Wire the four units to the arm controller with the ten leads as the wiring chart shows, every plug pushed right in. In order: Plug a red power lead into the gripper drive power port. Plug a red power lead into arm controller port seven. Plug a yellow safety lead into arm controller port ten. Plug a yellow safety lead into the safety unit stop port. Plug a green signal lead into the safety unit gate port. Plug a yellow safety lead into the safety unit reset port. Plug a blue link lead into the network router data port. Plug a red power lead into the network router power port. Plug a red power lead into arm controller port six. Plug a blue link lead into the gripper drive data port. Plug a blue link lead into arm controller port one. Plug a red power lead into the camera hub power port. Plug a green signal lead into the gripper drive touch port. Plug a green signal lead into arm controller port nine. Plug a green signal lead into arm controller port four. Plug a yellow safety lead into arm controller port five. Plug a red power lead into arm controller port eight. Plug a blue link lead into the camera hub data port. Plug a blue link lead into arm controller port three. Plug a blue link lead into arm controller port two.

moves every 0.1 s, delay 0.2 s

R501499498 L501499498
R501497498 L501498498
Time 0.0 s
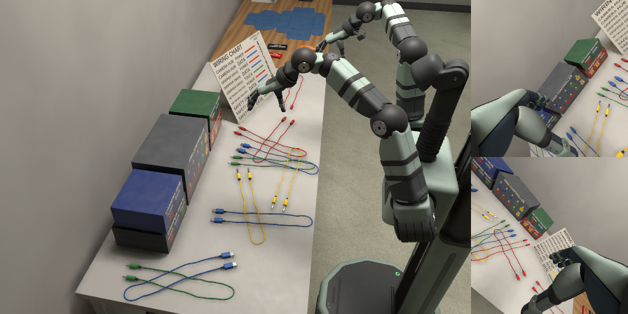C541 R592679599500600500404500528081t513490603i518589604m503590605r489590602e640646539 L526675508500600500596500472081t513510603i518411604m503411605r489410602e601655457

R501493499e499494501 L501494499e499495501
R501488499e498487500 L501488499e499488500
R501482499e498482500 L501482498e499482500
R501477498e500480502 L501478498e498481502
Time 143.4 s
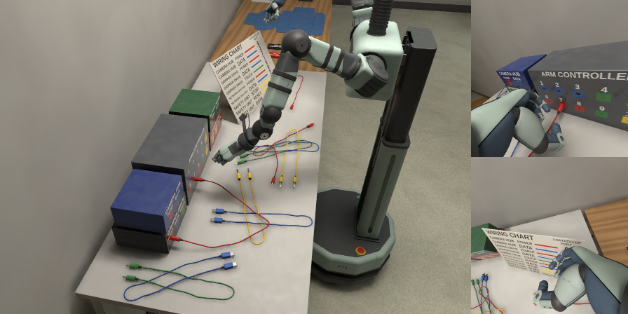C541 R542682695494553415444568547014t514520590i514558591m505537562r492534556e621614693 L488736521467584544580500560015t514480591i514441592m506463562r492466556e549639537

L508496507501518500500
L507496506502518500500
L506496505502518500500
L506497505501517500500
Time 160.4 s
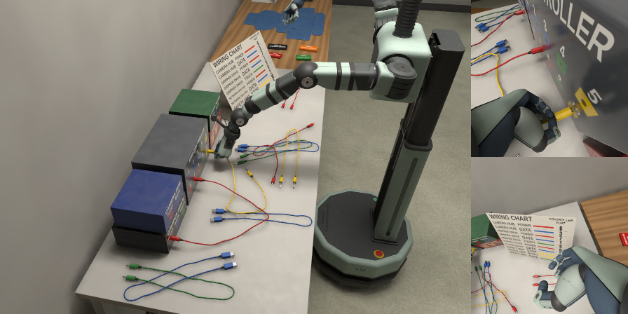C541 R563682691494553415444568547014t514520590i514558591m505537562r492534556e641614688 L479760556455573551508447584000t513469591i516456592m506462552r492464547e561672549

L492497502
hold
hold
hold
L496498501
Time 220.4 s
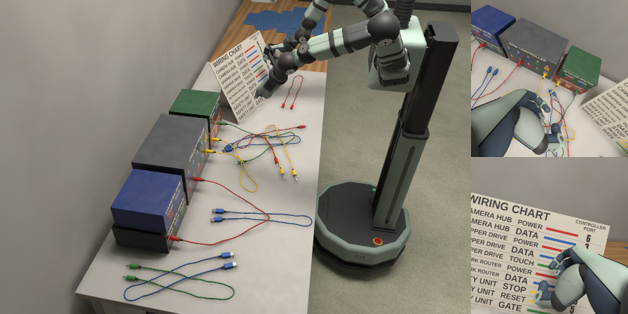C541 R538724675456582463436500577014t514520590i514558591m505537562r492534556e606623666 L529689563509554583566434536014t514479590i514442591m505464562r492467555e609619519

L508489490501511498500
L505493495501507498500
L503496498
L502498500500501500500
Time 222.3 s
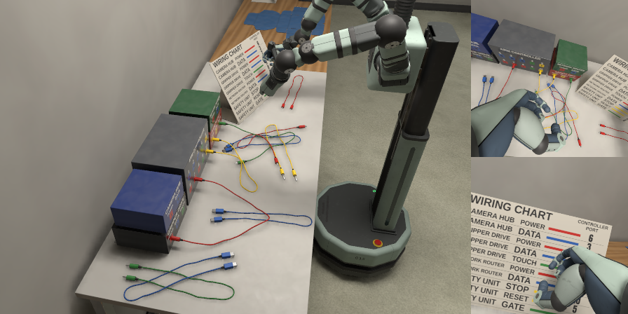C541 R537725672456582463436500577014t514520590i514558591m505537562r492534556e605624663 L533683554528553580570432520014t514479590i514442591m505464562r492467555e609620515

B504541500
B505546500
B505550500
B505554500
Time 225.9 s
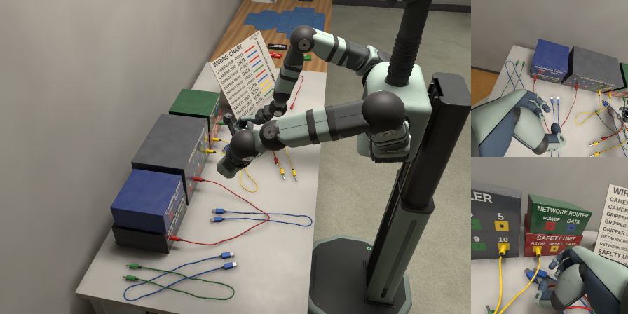C541 R504753573456582464436500577014t514520590i514558591m505537562r492534556e559647566 L501683456528552580570432520014t514479590i514442591m505464562r492467555e577620416

hold
R501499501499500500500
hold
hold
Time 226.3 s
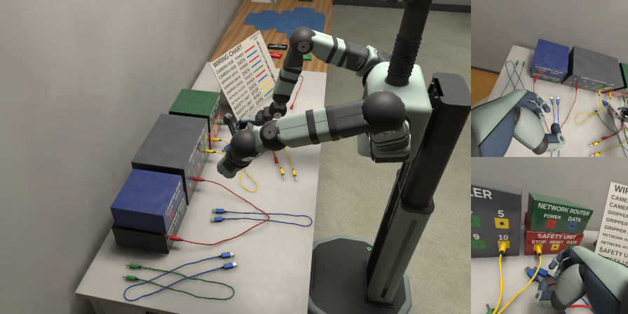C541 R504754572456582464436500577014t514520590i514558591m505537562r492534556e558648566 L501683455528552580570432520014t514479590i514442591m505464562r492467555e577620416

R497502505500499501500
R493505510500498501500
R489509515500497500500
R486512518500496500500
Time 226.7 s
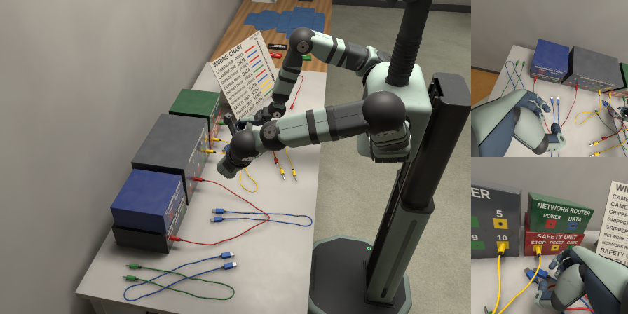C541 R503755575456582463435500576014t514520590i514558591m505537562r492534556e558650568 L501683455528552580570432520014t514479590i514442591m505464562r492467555e577620416

R489515515500497500500
R494517510500498500500
R498519504
R500520501
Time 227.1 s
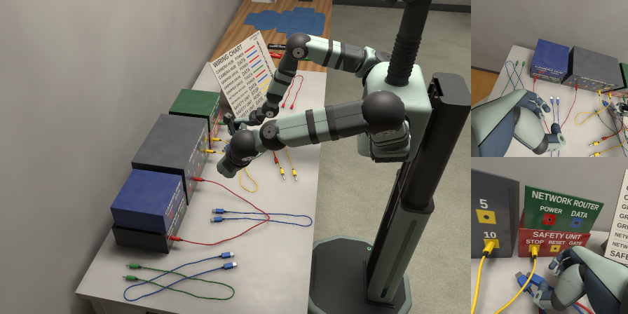C541 R498761580458582461431500573014t514520590i514558591m505537562r492534556e557655572 L501683456528552580570432520014t514479590i514442591m505464562r492467555e577620416

R501517500
R501513501
R501508501
R502504501
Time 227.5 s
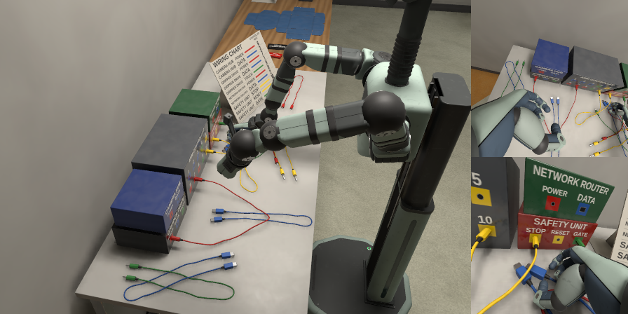C541 R497769581459582461431500572014t514520590i514558591m505537562r492534556e555664573 L501683455528552580570432520014t514479590i514442591m505464562r492467555e577620416

hold
hold
hold
R501501500
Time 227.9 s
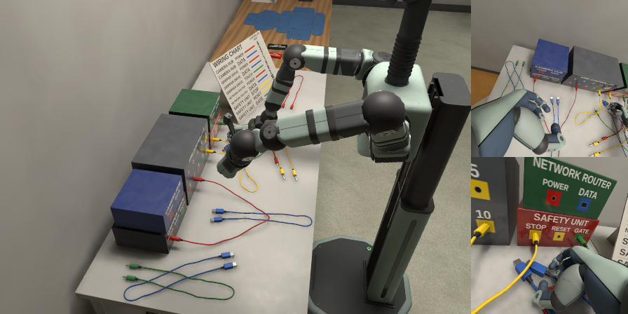C541 R497771581458582461431500572014t514520590i514558591m505537562r492534556e555666573 L501683455528552580570432520014t514479590i514442591m505464562r492467555e577620416

R501502500
hold
hold
Rt500500501
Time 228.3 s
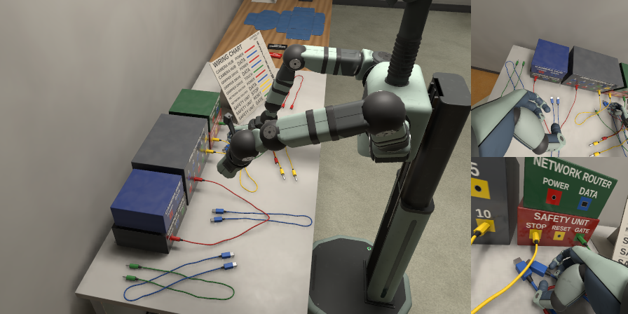C541 R497771581459582461431500572014t514521590i514558591m505537562r492534556e555666573 L501683456528552580570432520014t514479590i514442591m505464562r492467555e577620416

R501500501t500501500i500498500
Rt500505500i500495500
hold
Rt500504500i500495500
Rt500503500i501495500
Ri501495500
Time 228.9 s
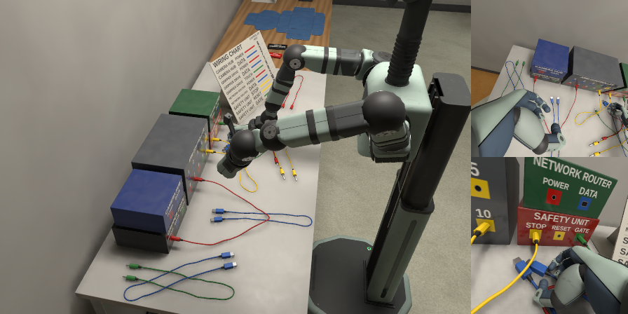C541 R497771581459582460431500572010t515523591i514555592m505537562r492534556e555666574 L501683455528552580570432520014t514479590i514442591m505464562r492467555e577620416

Rt500503500i500501500
Rt500503500i500502500
Rt500503500
Rt500504500
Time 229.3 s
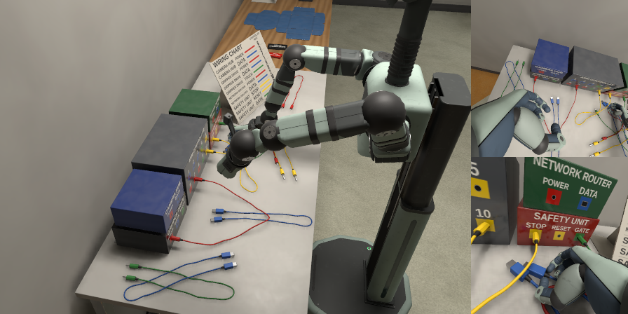C541 R497771581459582461431500572005t515526591i515551592m505537562r492534556e555666574 L501683455528552580570432520014t514479590i514442591m505464562r492467555e577620416

Rt499504500
Rt499504500
Rt499504499
hold
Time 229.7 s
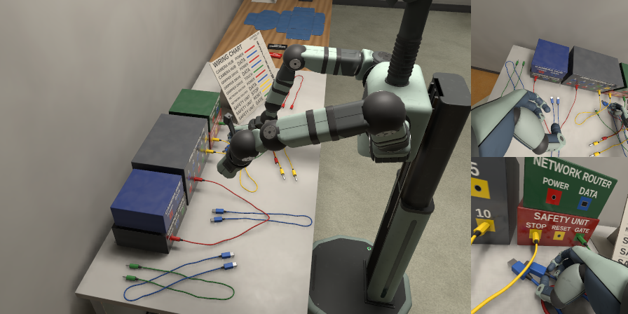C541 R497771581459582461431500572003t515529591i515553592m505537562r492534556e555666573 L501683455528552580570432520014t514479590i514442591m505464562r492467555e577620416

Rt500501498i500497498r500500499
Rt500504497i501493497m500500498r500500498
Rt501508495i502489495m500500497r500500497
Rt501509495
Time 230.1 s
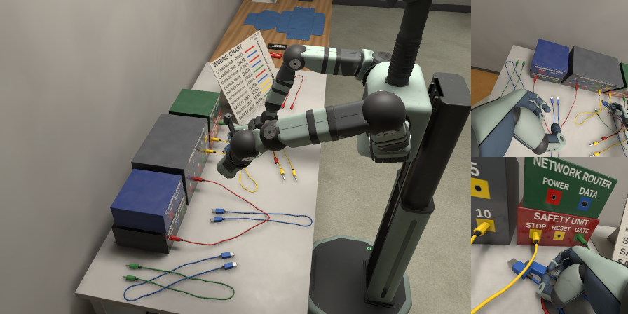C541 R497771581459582461431500572002t515530591i515553592m505537562r492534556e555666573 L501683455528552580570432520014t514479590i514442591m505464562r492467555e577620416

R501499500m500500497r500500498
R501497500r500500498
R502495500m500500497r500500498
R504494503r500500498
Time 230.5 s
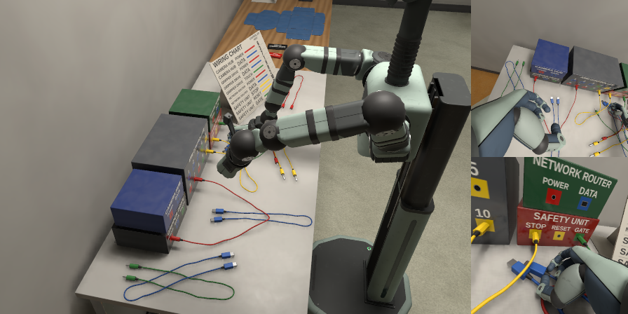C541 R497771581459582461431500572002t515529591i516552592m505537558r492534552e555666574 L501683456528552580570432520014t514479590i514442591m505464562r492467555e577620416

R506494506e500497499
R510495510m500500498r500500498
R513496512
R513495512
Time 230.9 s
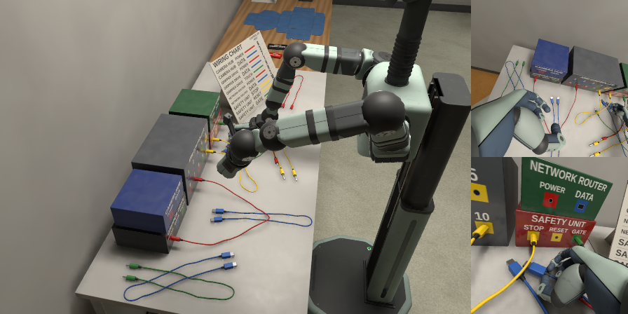C541 R498769582459582461431500572002t515529591i516552592m505537556r492534550e555664573 L501683455528552580570432520014t514479590i514442591m505464562r492467555e577620416

R511492511m500501498r500501498
R507485507
R504480503
R502477501
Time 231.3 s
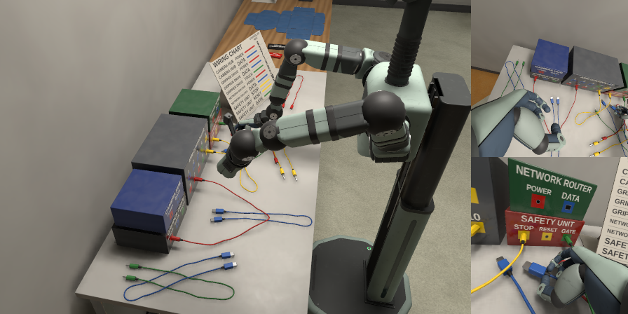C541 R503767587458582461431500572002t515529591i516552592m505537554r492534548e556662575 L501683456528552580570432520014t514479590i514442591m505464562r492467555e577620416

R501476500r500501500
R501480500
R501486501
R501493501
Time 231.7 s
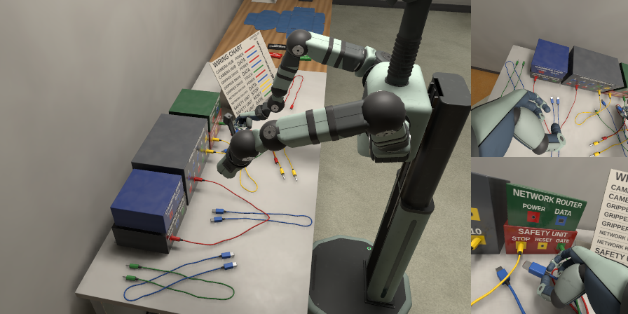C541 R504757587458582461431500573003t515529591i516552592m505538553r492535547e558653575 L501683455528552580570432520014t514479590i514442591m505464562r492467555e577620416

hold
hold
hold
hold
hold
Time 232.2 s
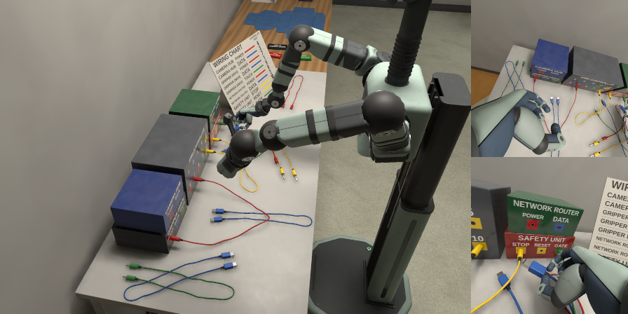C541 R504753587458582460431500572003t515529591i516552592m505538553r492536547e559649575 L501683456528552580570431520014t514479590i514442591m505464562r492467555e577620416

hold
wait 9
R504498505
R509496511
R515495520
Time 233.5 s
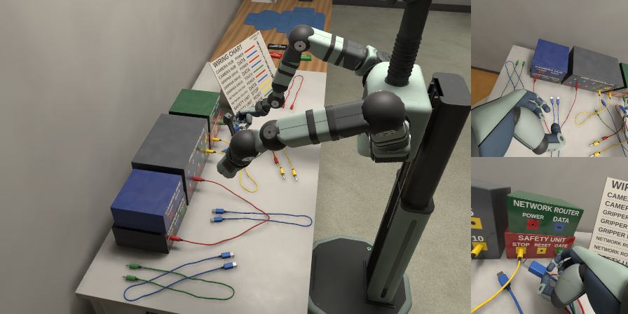C541 R504753587458582460431500572002t515530590i516552592m505538553r492536547e559649575 L501683455528552580570432520014t514479590i514442591m505464562r492467555e577620416

R520496528
R523502533
R524508533e502514523
R521514529
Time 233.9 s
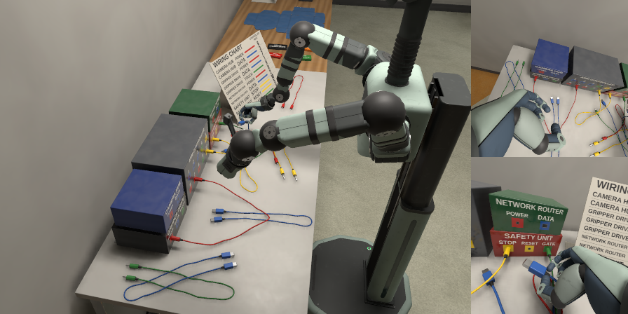C541 R511752597458582460431500572003t515530591i516552592m505538553r492536547e560648580 L501683455528552580570432520014t514479590i514442591m505464562r492467555e577620416

R517519522
R512521514
R506519507
R503516503
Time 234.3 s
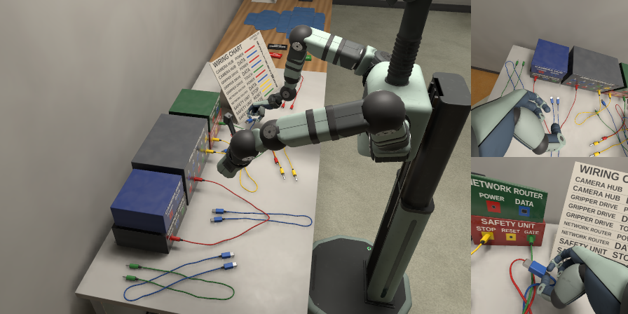C541 R519759608459582460431500572003t515529591i516552592m505538553r492536547e561656590 L501683456528552580570432520014t514479590i514442591m505464562r492467555e577620416

R502513501
R501510500
R501506500
R501502500
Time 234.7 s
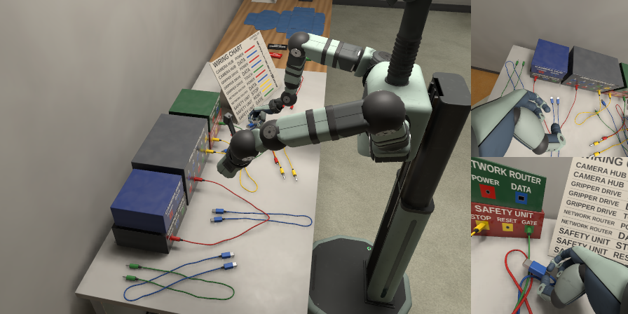C541 R520767610459582460431500572003t515529591i516552592m505538553r492536547e561664593 L501683456528552580570432520014t514479590i514442591m505464562r492467555e577620416

hold
hold
hold
hold
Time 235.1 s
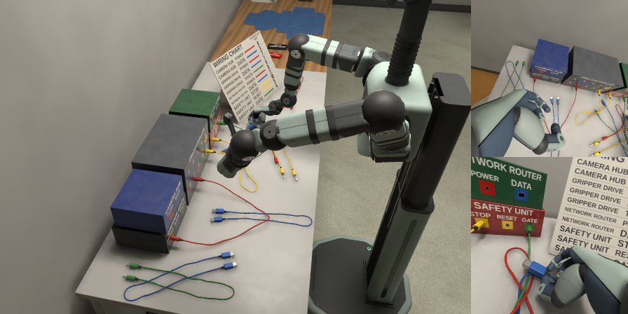C541 R520767610459582460431500572003t515529591i516552592m505538553r492536547e561665593 L501683456528552580570432520014t514479590i514442591m505464562r492467555e577620416

hold
R501500499
hold
hold
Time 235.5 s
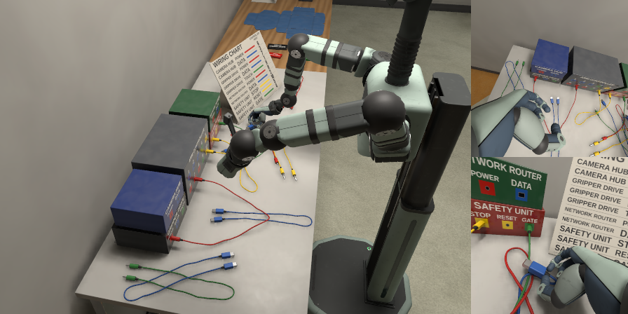C541 R520767609459582460431500572003t515529591i516552592m505538553r492536547e561665593 L501683456528552580570432520014t514479590i514442591m505464562r492467555e577620416

hold
hold
Rt502507496i501492496
Rt500503499i500497499
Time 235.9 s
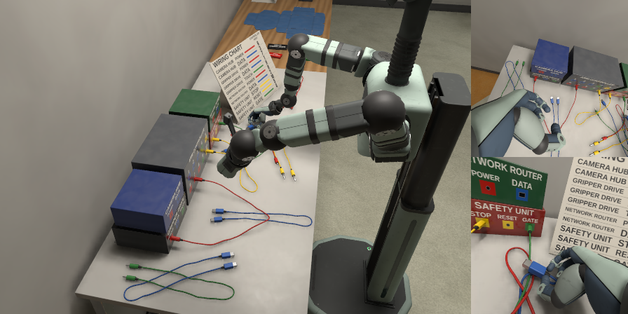C541 R520768609459582460431500572003t515529591i516552592m505538553r492536547e561665593 L501683456528552580570432520014t514479590i514442591m505464562r492467555e577620416

Rt500499500i500501500
hold
Rt500498500i500502500
Rt500495500i500504500m500499504r500499503
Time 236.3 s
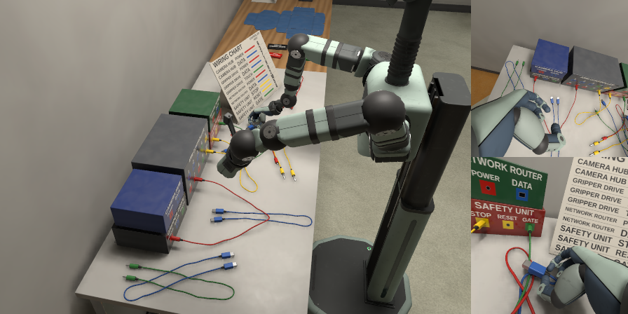C541 R520768609459582460431500572003t515529590i516552592m505538553r492536547e561665593 L501683456528552580570432520014t514479590i514442591m505464562r492467555e577620416

Rt500492500i499506500m500500505r500498505
Rt499490501i498508499m500500505r500498505
Rt499490500i498510499m500500505r500499505
Rt499491501m500500504
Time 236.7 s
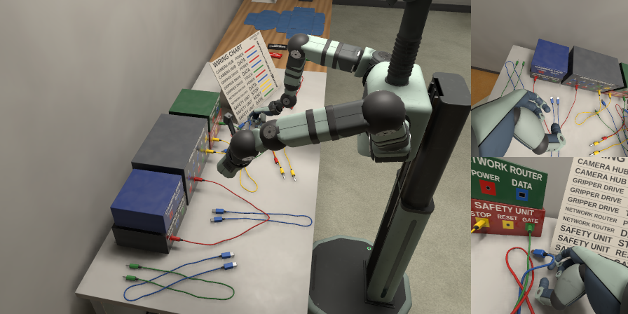C541 R520768609459582460431500572014t514521591i515559592m505537557r492534552e561665593 L501683456528552580570432520014t514479590i514442591m505464562r492467555e577620416

Rt499494500m500500503
Rm500500502
R501498501
R501493501
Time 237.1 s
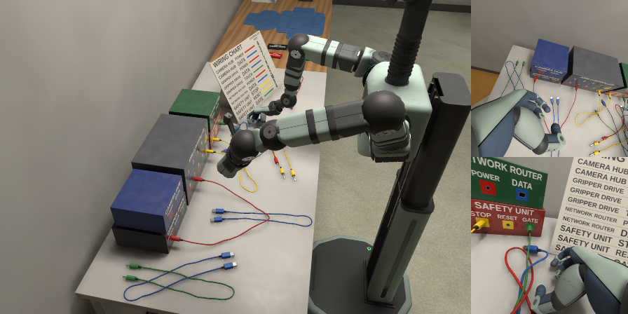C541 R520768609459582460431500572026t513513591i513566591m505537561r492533555e561665593 L501683456528552580570432520014t514479590i514442591m505464562r492467555e577620416

R501487500
R501481500
R502477500t500502499i500498500
R505479496500499500500t501505499i500495500
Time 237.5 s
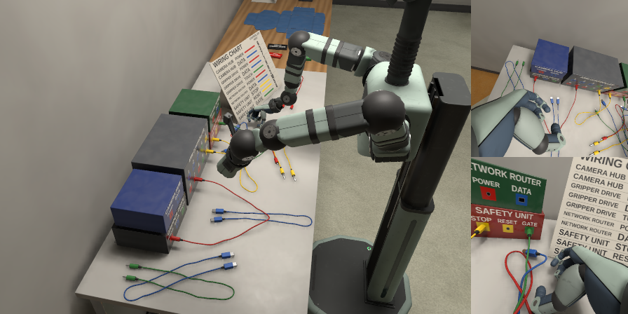C541 R520764609458582460431500572027t513512591i513566591m505537562r492533555e561662593 L501683456528552580570432520014t514479590i514442591m505464562r492467555e577620416

R510484493500497500500
R514489490500496500500i500495500
R516492487500495500500i500496500
R515495488500496500500
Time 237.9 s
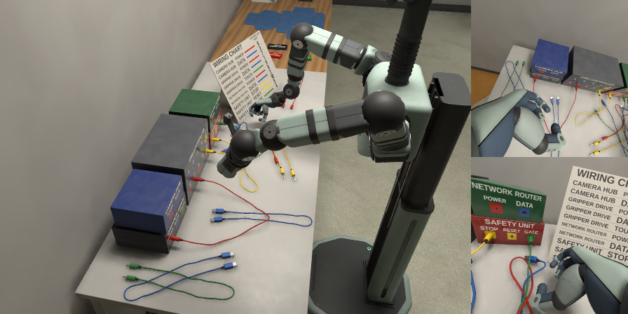C541 R523756607460582459429500570020t514516590i514562591m505537562r492533555e562655591 L501683456528552580570432520014t514479590i514442591m505464562r492467555e577620416

R512496491500497500500t500502500i500499500
R507498496t499500500i500499500
Rt500503500i501496499m500500499r500501499
Rt500502500i500500501m500499500r500500501
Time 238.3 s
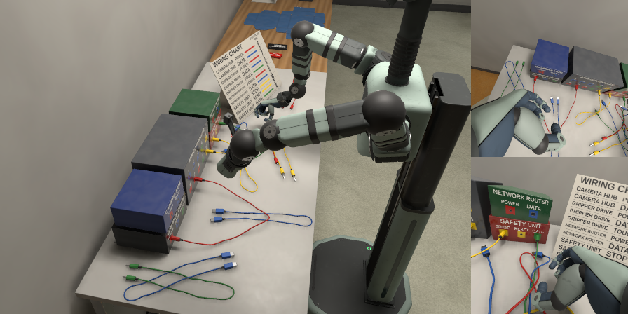C541 R528753602462582457425500567017t514518590i514558591m505537562r492533555e563653591 L501683456528552580570432520014t514479590i514442591m505464562r492467555e577620416

Rt500502500i500498500r500500501
R501499500i499502500m500500501
R500495499501499499500e498496492
R498489499504497497500e498487484
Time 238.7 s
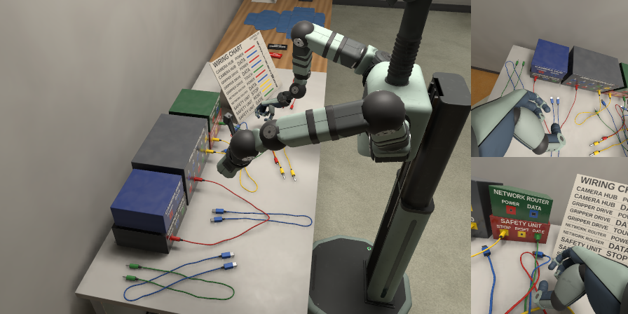C541 R528754602462582457425500567013t514520590i514557592m505536562r492534555e563653591 L501683456528552580570432520014t514479590i514442591m505464562r492467555e577620416

R495483498507496495500e498479474
R492479497509495493500
R489480496510494492500
R487483496511494492500
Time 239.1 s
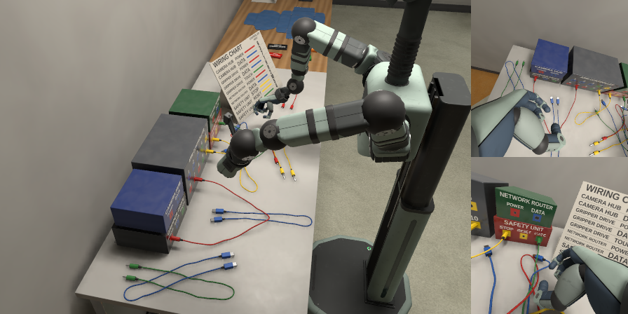C541 R526748602469587462422500563014t514521590i514558591m505537563r492534556e562647585 L501683456528552580570432520014t514479590i514442591m505464562r492467555e577620416

R485489496512494492500
R484494495512493492500e500495471
R483500495512493492500e500498480
R484506495512494493500e498503486
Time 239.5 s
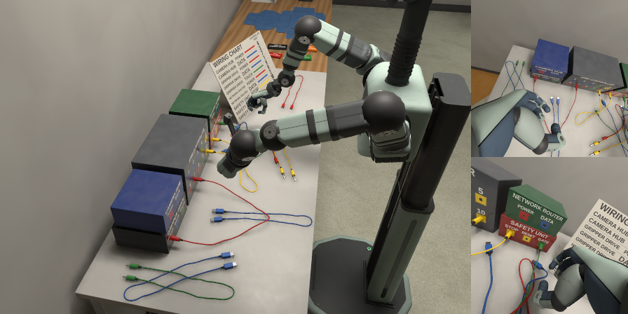C541 R520742600484596476417500555014t514521590i514559591m505537563r492534556e562639569 L501683455528552580570432520014t514479590i514442591m505464562r492467555e577620416

R487512496512494493500e496508490
R489516497512494494500e494512493
R492519497510495495500e493515498
R495520498507496496500e493516502
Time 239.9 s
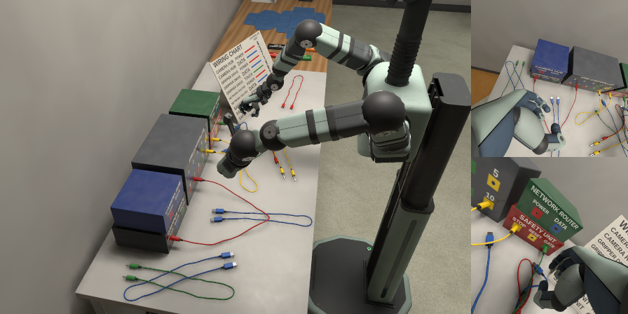C541 R514746599496600493412500547014t514521590i514559591m505537563r492534556e562640562 L501683455528552580570432520014t514479590i514442591m505464562r492467555e577620416

R499517500504498498500e495512505
R501511500502499500500e497508507
R501504501
hold
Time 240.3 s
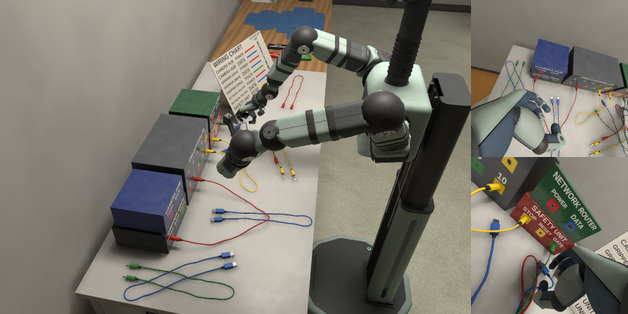C541 R512754598502600502409500542014t514521590i514559591m505537563r492534556e559646562 L501683455528552580570431520014t514479590i514442591m505464562r492467555e577620416

hold
R501500500
R501500501t500501500i500499500
R500500503500503502500
R500500506499507505500t501504499i501496499m500500498r500500499e500501509
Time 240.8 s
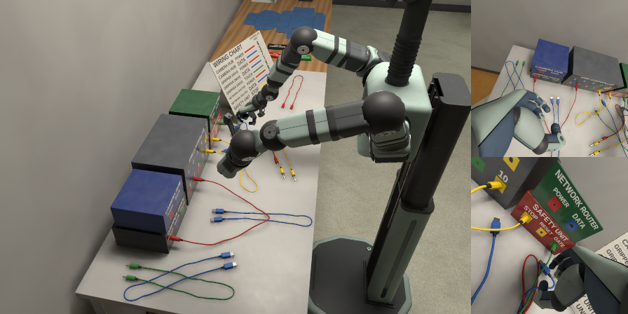C541 R512755598501600503409500542014t514521590i514559591m505537563r492534556e559646563 L501683455528552580570432520014t514479590i514442591m505464562r492467555e577620416

R499500509499510507500t500502500i500498500m500500499r499500500e500501515
R498500512499513509500t500503499i500497499r500500499e499504512
R498501512499514510500t500499501i500500501m500500501r500500501e497508506
R498502511498514510500t501500500i500499500r501500500e497509503
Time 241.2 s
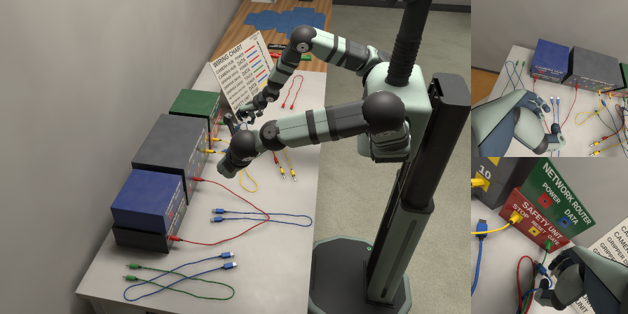C541 R510755601493600502415493553010t514523590i514556591m505537561r491534555e559646567 L501683455528552580570432520014t514479590i514442591m505464562r492467555e577620416

R498501511498514510500t501499501i500501501
R498501511499514510500
R498501512499514509500
R498503511499513509500r499500500
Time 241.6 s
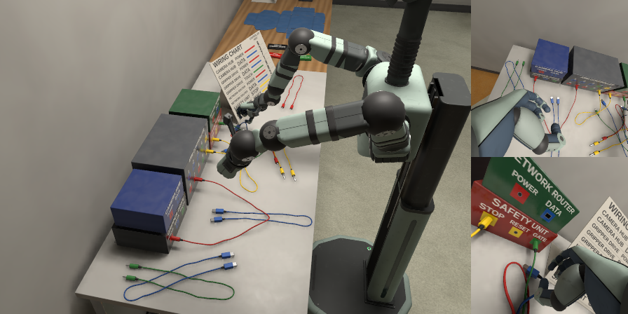C541 R508756607477597503433481572010t515523590i515556592m505537562r492534555e558651569 L501683455528552580570431520014t514479590i514442591m505464562r492467555e577620416

R498507509499510507500
R499512505500507505500
R498514503
R498516501
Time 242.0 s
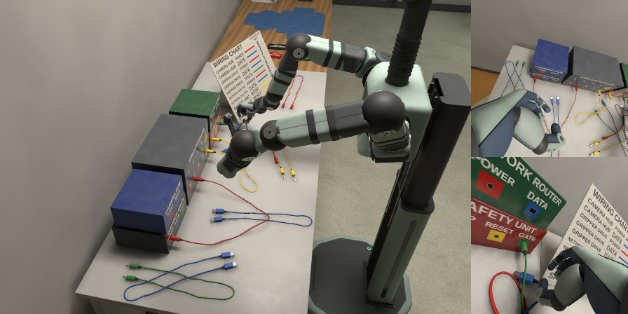C541 R507758610468595506446477581011t515523591i515556592m505537562r491534555e557655570 L501683456528552580570432520014t514479590i514442591m505464562r492467555e577620416

R500514501
R501511501499500500500
R501507501
R501504501
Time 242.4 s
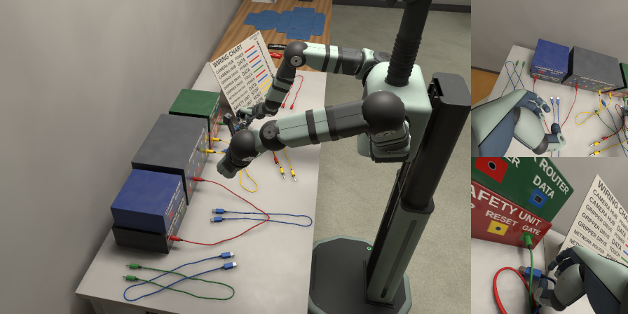C541 R506765611467594507448476582011t515523591i515556592m505537562r491534555e555662571 L501683455528552580570432520014t514479590i514442591m505464562r492467555e577620416

hold
hold
hold
R501501500
Rt500502500i500498500
